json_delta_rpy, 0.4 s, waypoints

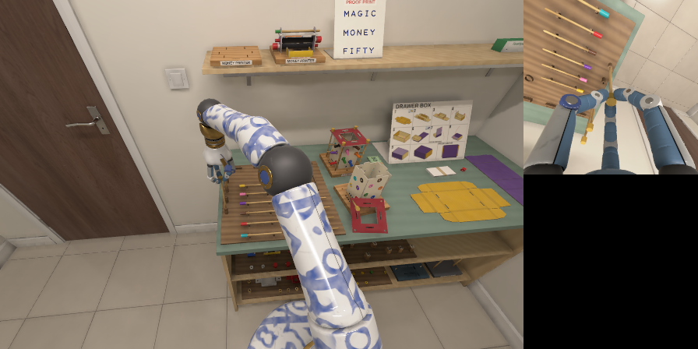R 594 276 1015, 1 2 -100, 4 100 2, 9, tips 0 -12 146, 11 7 146, -12 6 146. Base. Head -2 43. Camera 23 149 1563, 73 -2 -68, -3 -100 0

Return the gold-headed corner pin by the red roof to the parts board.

{"arm": {"position": {"x": 0.0, "y": -0.2, "z": -8.3}, "rotation": {"roll": -0.5, "pitch": 0.0, "yaw": 0.3}, "grip": 0.00, "thumb": {"thumb_x": 0.0, "thumb_y": 10.2, "thumb_z": -5.0}, "index": {"index_x": -13.7, "index_y": -6.3, "index_z": -7.8}, "middle": {"middle_x": 13.5, "middle_y": -7.3, "middle_z": -7.3}}, "base": {"forward": -0.2, "left": -0.2, "turn_left": 0.0}, "head": {"pan": -0.1, "tilt": 0.0}}
